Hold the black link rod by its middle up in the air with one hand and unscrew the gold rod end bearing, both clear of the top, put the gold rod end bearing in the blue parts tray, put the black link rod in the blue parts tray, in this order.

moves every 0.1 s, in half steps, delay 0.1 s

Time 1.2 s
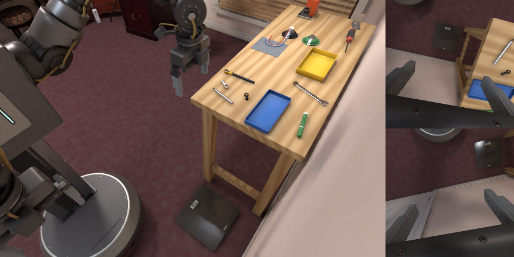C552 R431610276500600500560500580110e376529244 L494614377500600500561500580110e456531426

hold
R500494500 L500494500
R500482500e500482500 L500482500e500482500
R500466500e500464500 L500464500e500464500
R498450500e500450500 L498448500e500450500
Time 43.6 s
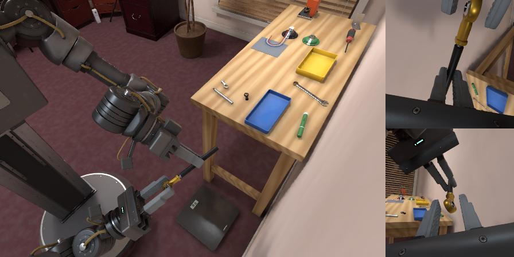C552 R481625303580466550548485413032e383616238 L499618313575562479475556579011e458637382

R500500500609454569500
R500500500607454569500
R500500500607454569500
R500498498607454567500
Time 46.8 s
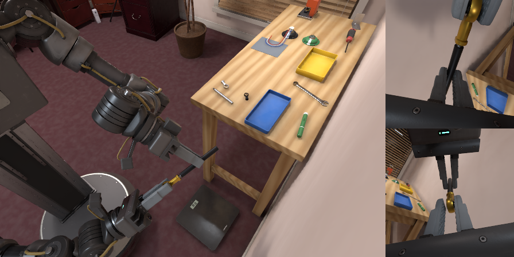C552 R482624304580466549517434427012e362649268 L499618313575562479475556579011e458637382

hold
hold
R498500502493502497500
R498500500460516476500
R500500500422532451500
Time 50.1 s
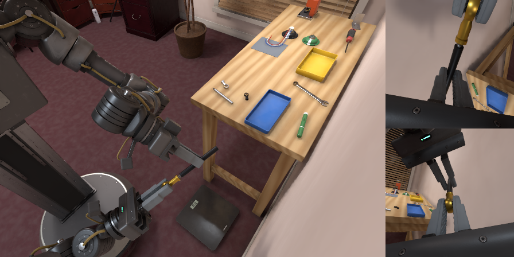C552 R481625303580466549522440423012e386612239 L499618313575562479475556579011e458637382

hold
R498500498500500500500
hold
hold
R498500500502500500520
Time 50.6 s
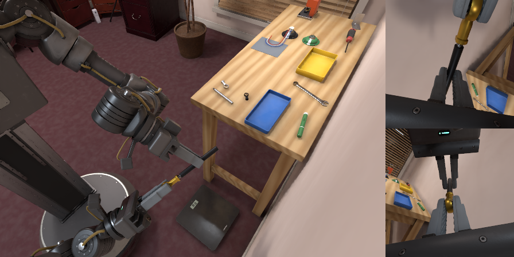C552 R481625303580466550517433427012e386612239 L499618313575562479475556579011e458637382

hold
hold
hold
hold
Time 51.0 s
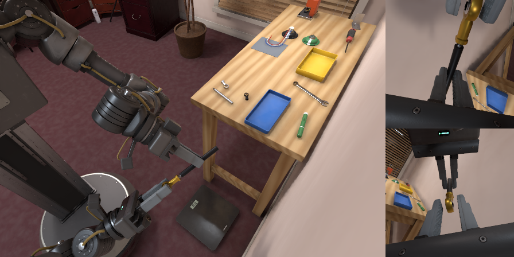C552 R481625303580466549517434427032e386612239 L499618313575562479475556579011e458637382

hold
R500500500520490513500
R500500500558474538500e491512493
R500500500591460557500
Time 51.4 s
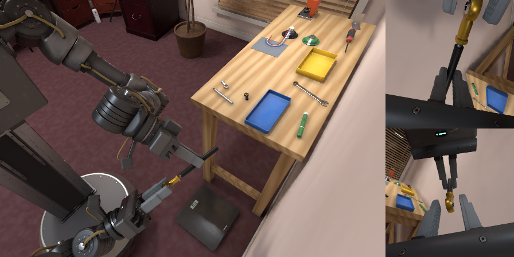C552 R481625303580466550528447420032e385613239 L499618313575562479475556579011e458637382

R500498500607454567500
R500500498609454569500
R498498500609454569500e473530496
R498500500607454569500
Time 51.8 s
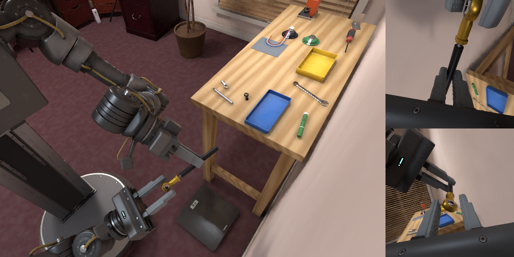C552 R481625303580466550559527424032e380619238 L499618313575562479475556579011e458637382

R500500500609454569500
R500500500609454569500
R500500498609454567500e475534506
R498500498609454569500
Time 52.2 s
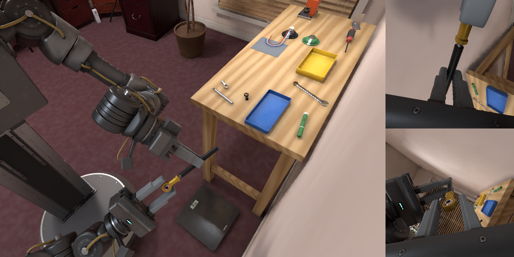C552 R481625303580466550547587485032e375626239 L499618313575562479475556579011e458637382

R498500500609454569500
R500498502607454569500
R500500500609454567500
R500500500607454567500e479530519
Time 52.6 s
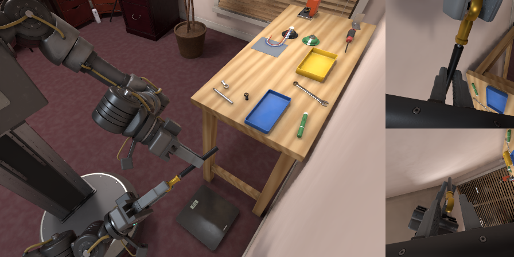C552 R481625303580466549499582557032e370633241 L499618313575562479475556579011e458637382

R498500500609454569500
R500498500609454569500
R498500500609454569500
R500500500607454567500e484524529
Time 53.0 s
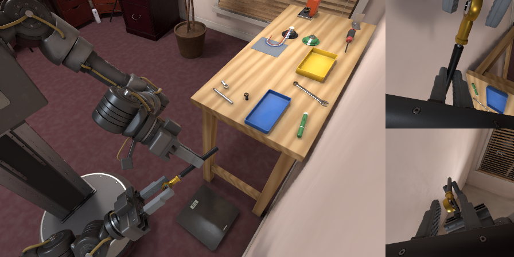C552 R481625303580466549453514587032e366639246 L499618313575562479475556579011e458637382

R500500500607454567500
R500500500609454567500
R498500502609454567500
R500498500609454567500e491520536
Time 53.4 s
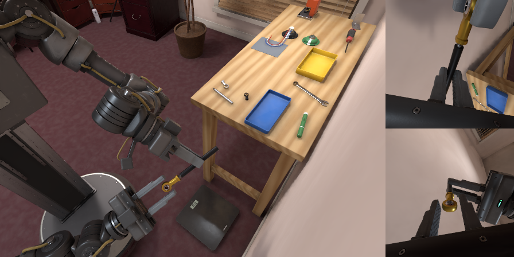C552 R481625304580466549442437551032e363643253 L499618313575562479475556579011e458637382

R500500500609454569500
R500500500607454567500
R500500500609452569500
R500498500609454567500
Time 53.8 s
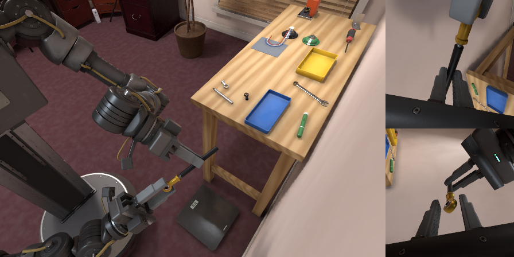C552 R481625304580466549474406477032e362647261 L499618313575562479475556579011e458637382

R500500500609454569500
R498500502587464554500e501508532
R500498500549478529500
hold
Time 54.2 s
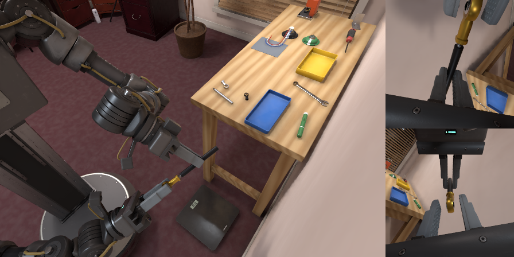C552 R481625304580466549516433428032e362648267 L499618313575562479475556579011e458637382

hold
R498500500
R498500500500500500468
hold
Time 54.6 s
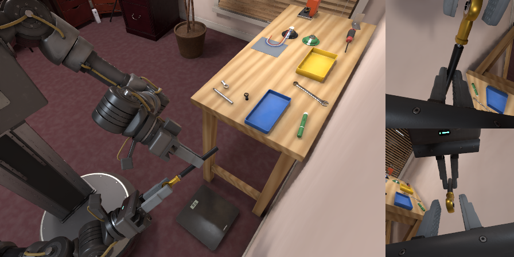C552 R481625304580466550517434427032e362648267 L499618313575562479475556579011e458637382

hold
hold
R500500502
hold
R500500502493504497500
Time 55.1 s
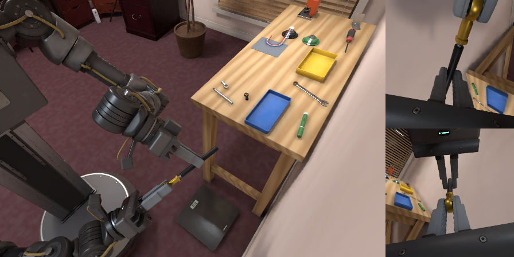C552 R481625303580466550517434427012e362648267 L499618313575562479475556579011e458637382

R500500500460518476500
R500500500422534453500
R500500500398542436500
R500500500393546433500
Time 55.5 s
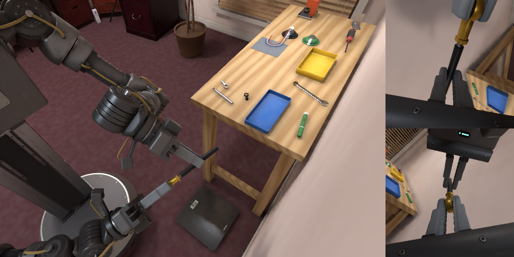C552 R481625303580466549486410459012e362647262 L499618313575562479475556579011e458637382

R498498500391546433500
R498498500391546433500
R498498500391546431500e511478452
R500500500391546431500
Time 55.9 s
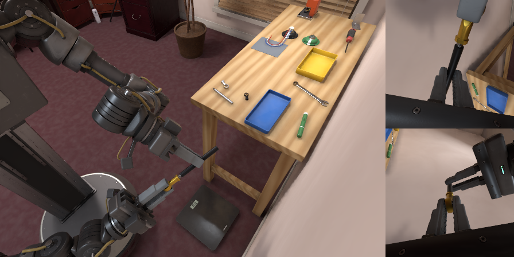C552 R481625303580466549446423534012e362644254 L499618313575562479475556579011e458637382

R500500500389546432500
R500498500391546433500
R500498500391546431500
R500498502391546431500
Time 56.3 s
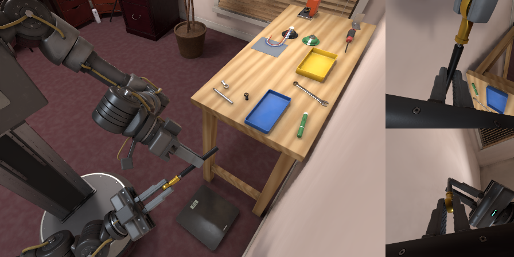C552 R481625303580466549446494584012e365640247 L499618313575562479475556579011e458637382

R500500500389546432500e524466468
R500500500391546431500
R500500500391546431500
R500498502393546433500
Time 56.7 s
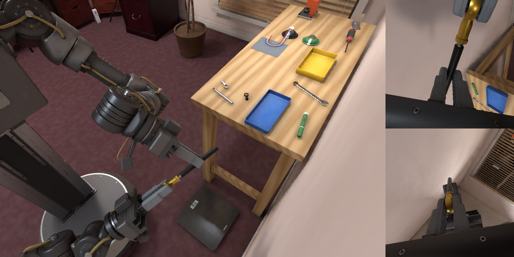C552 R481625303580466549487570570012e369634242 L499618313575562479475556579011e458637382

R498498502391546433500e527462480
R498498500391546433500
R500498500391546431500
R500500500391546431500
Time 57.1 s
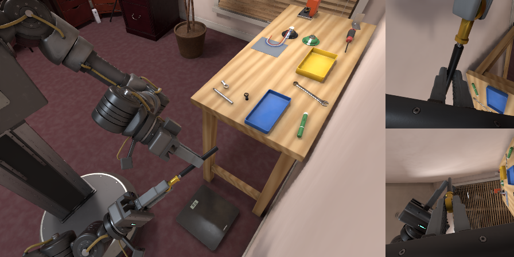C552 R481625303580466549537593503012e374627239 L499618313575562479475556579011e458637382

R500498502391546431500
R500498502391546431500e532462495
R500498500391546431500
R498498500391544431500
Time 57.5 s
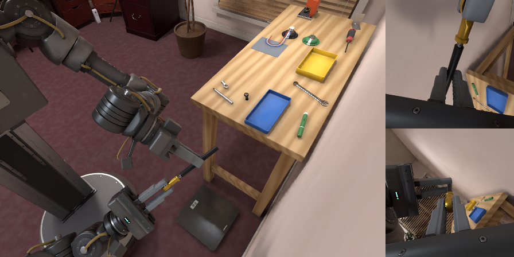C552 R481625303580466549560545434012e379620238 L499618313575562479475556579011e458637382

R498498500393544431500
R498498500393546431500
R498500500391546431500e528466510
R498500500398544436500
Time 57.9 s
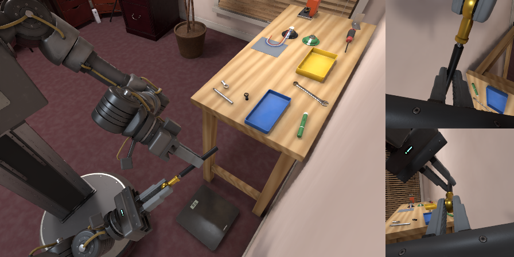C552 R481625303580466549537464415012e384615238 L499618313575562479475556579011e458637382

R498500500431528458500
R498500500469512480500
hold
hold
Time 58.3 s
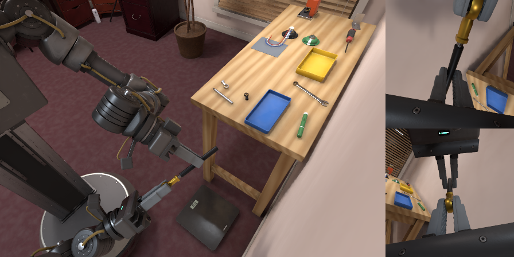C552 R481625303580466550517433427012e386612239 L499618313575563479475556579011e458637382

hold
R498500500502500500520
hold
hold
hold
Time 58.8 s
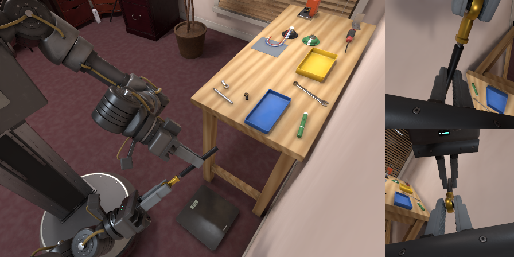C552 R481625303580466549517434427030e386612239 L499618313575562479475556579011e458637382

hold
hold
R500498500520490513500
R500498500558474538500
R500500500591460557500e480522491
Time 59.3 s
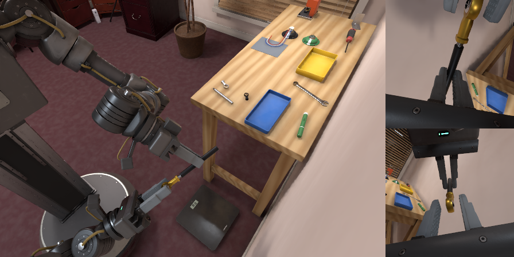C552 R481625303580466550523441423032e385613239 L499618313575562479475556579011e458637382

R500500498607454567500
R500502500609454569500
R500500500609454569500
R498500500607454567500e473532498
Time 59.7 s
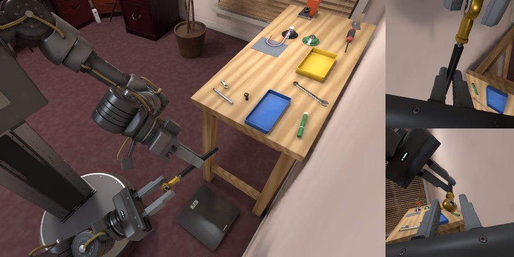C552 R481625303580466550557517420032e380619238 L499618313575562479475556579011e458637382

R498498500607454567500
R498500500607454567500
R500500498609454569500
R500500500609454569500e473532508
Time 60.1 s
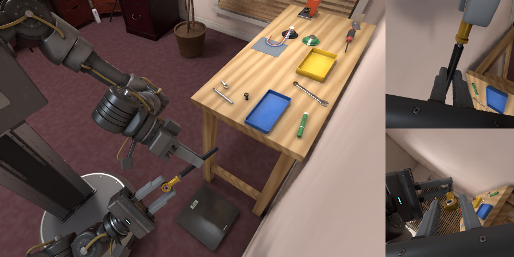C552 R481625303580466550551582475032e375626238 L499618313575562479475556579011e458637382

R500498500609454569500
R500500500609454569500
R498502500609452569500
R498500500609454569500e478530517
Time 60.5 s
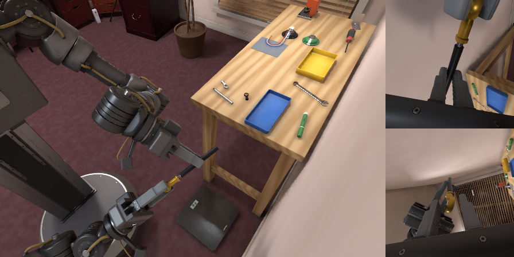C552 R481625303580466549506586550032e370632241 L499618313575562479475556579011e458637382

R498498500607454567500
R500498500609454569500
R500500500607454567500
R500500502609454569500
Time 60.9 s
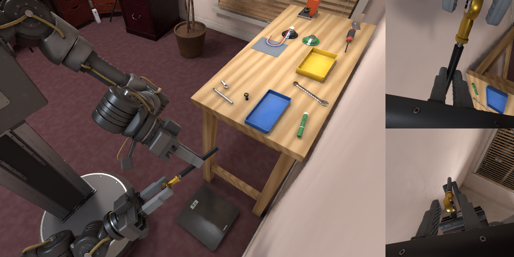C552 R481625303580466549457525587032e366638246 L499618313575562479475556579011e458637382

R500500500609454569500
R500500500609454567500e486524530
R500500500607454567500
R500500502607454567500
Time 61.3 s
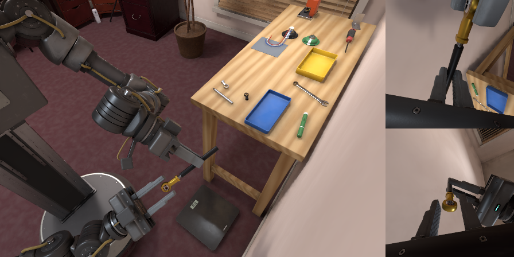C552 R481625303580466549441444558032e363643252 L499618313575562479475556579011e458637382

R500500500607454567500
R498500500609454569500
R498500500609454567500
R500498500609454567500e498512543
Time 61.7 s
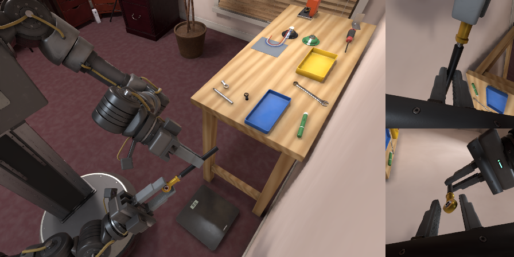C552 R481625303580466549469406486032e361647260 L499618313575562479475556579011e458637382

R500500500609454567500
R500500500587462554500
R500500500549478531500
R500498500
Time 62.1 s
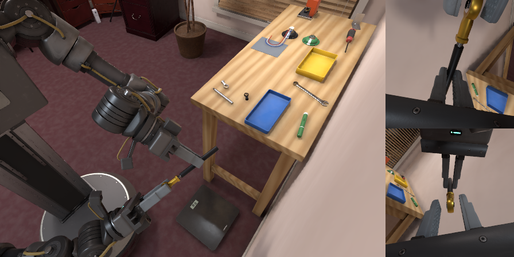C552 R481625303580466550515432429032e362648267 L499618313575562479475556579011e458637382

R500498500502500502500
hold
hold
R500498500500500498468
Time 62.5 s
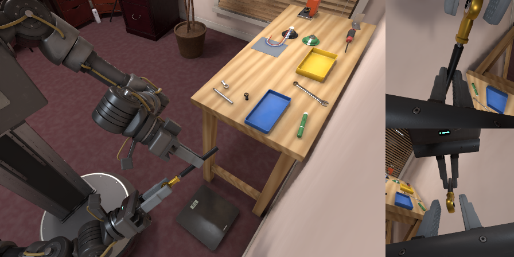C552 R481625303580466549517434427032e362649267 L499618313575562479475556579011e458637382

hold
hold
hold
hold
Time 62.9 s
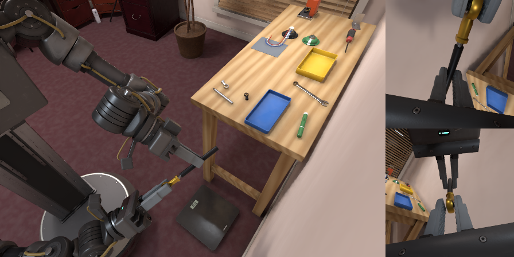C552 R481625303580465549517434427012e362648267 L499618313575562479475556579011e458637382

hold
R498500500493502497500
R498500500460518476500
R498500500422534453500
R498500500398544436500e501488449
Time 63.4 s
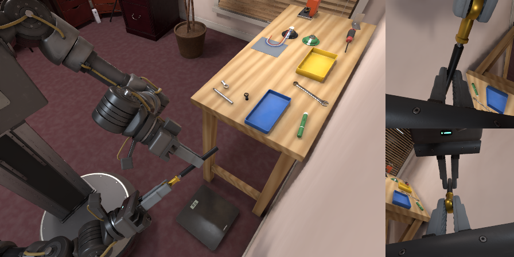C552 R481625303580465549505423437012e361648265 L499618313575563479475556579011e458637382

R500500500391546433500
R500500500391546433500
R500500500391546433500
R498500500391546433500
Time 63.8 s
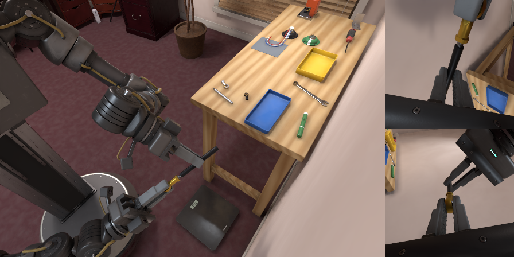C552 R481625303580466549457410507012e362645256 L499618313575562479475556579011e458637382

R498500500391546433500
R500500500391546431500
R500500500391546431500e518470459
R500498500391546433500
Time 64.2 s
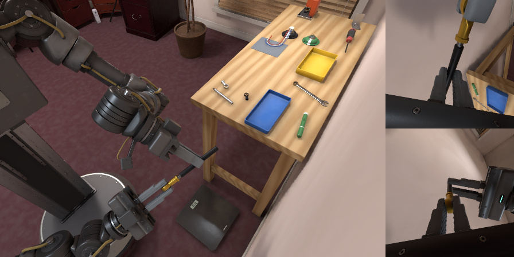C552 R481625303580466549440464572012e364641249 L499618313575562479475556579011e458637382

R498498500391546431500
R498498500391546431500
R498500500391546431500
R500500500391546431500
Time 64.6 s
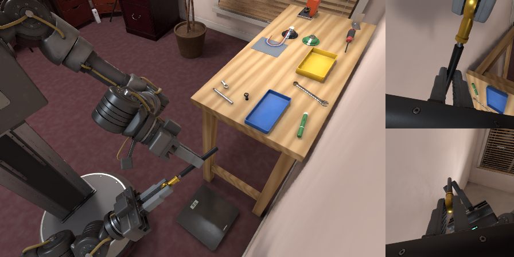C552 R481625303580466549468545583012e368635243 L499618313575562479475556579011e458637382

R500500500391546433500
R500498500391546433500e527462480
R498498500391546431500
R498498500391546431500
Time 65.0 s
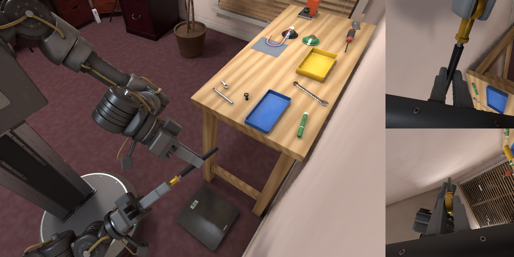C552 R481625303580466549520593531012e373629239 L499618313575562479475556579011e458637382

R498500500391546431500
R500498500393546431500e529462494
R500500500393546431500
R498498500391546431500
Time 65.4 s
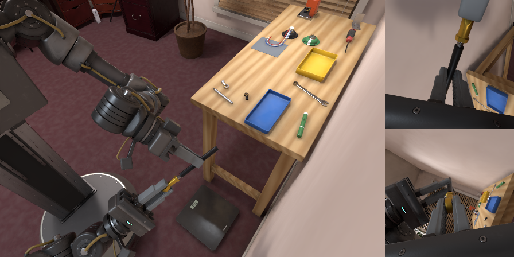C552 R481625303580466549557570456012e378622238 L499618313575562479475556579011e458637382

R498500500391546433500
R498500500393544433500
R498500500393544431500e529464508
R498500500391546431500
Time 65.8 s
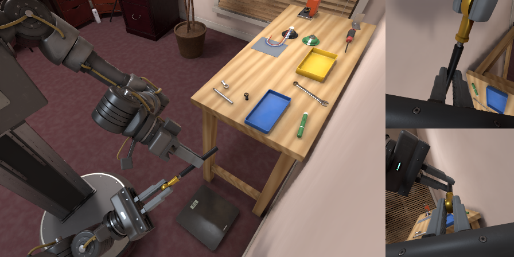C552 R481625303580466549551495414012e383616238 L499618313575562479475556579011e458637382

R498500498398544436500
R496500499431530456500
hold
R498500498493502495500 L500498500
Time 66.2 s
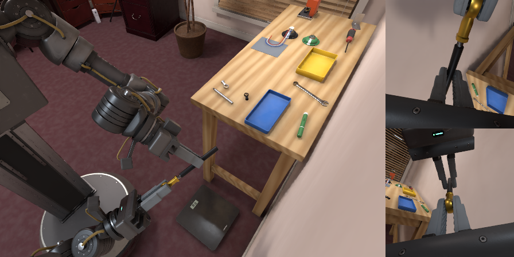C552 R481625303580466549517434427012e386612239 L499618313575562479475556579011e458637382

R498500500
R498500500
R498500500502500502520
hold
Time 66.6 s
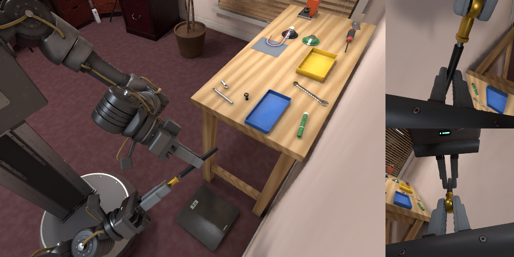C552 R481625303580466550516433428012e386612239 L499618313575562479475556579011e458637382

hold
hold
hold
hold
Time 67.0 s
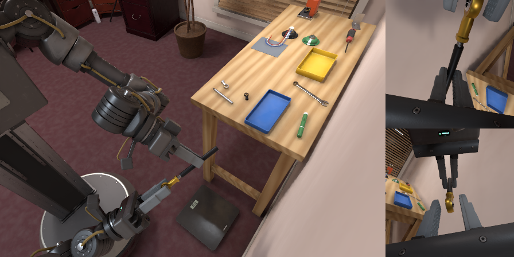C552 R481625303580466549517434427032e386612239 L499618313575562479475556579011e458637382

R498500500522490513500
R498500500560474536500
R500500500593460557500
R500498500607454567500e476526491
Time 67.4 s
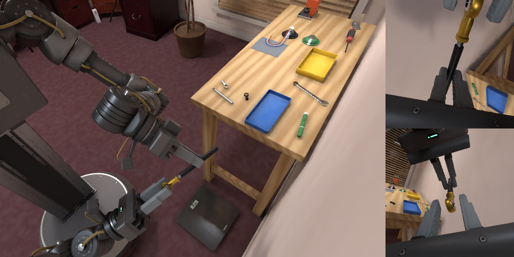C552 R481625303580466549538465414032e384615238 L499618313575562479475556579011e458637382

R500500500609454569500
R498500500607454569500
R500500500607454567500
R500498498609454567500
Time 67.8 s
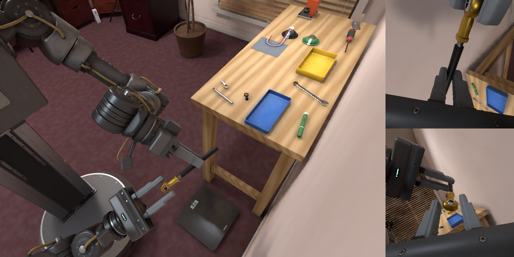C552 R481625303580466549560546434032e379621237 L499618313575562479475556579011e458637382

R500500500609452569500e474532504
R498500500609452569500
R500500500609454569500
R498500500609454569500e475532510
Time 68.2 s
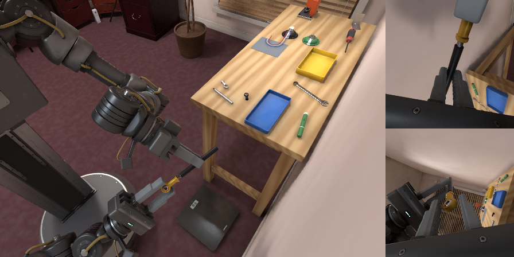C552 R481625303580466550537593505032e373628239 L499618313575562479475556579011e458637382

R500500500609454569500
R500500500609454569500
R500500500607454569500
R498498500609454567500
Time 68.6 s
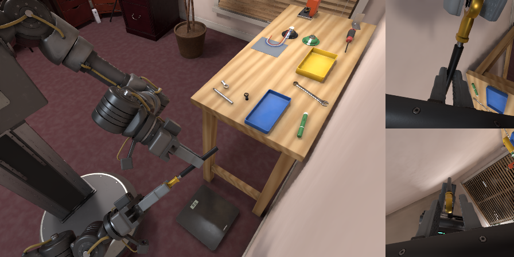C552 R481625303580466549486569571032e369634242 L499618313575562479475556579011e458637382

R498498500609454567500
R500500500609454567500e483528525
R500500500609452569500
R500500500609452569500
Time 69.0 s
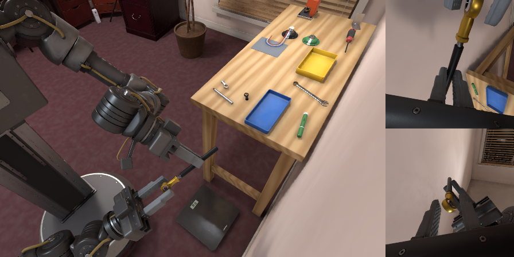C552 R481625303580466549446493584032e365639247 L499618313575562479475556579011e458637382

R500500500607454567500
R500498500609454567500
R500500502609454569500
R500500500609454569500e491518536
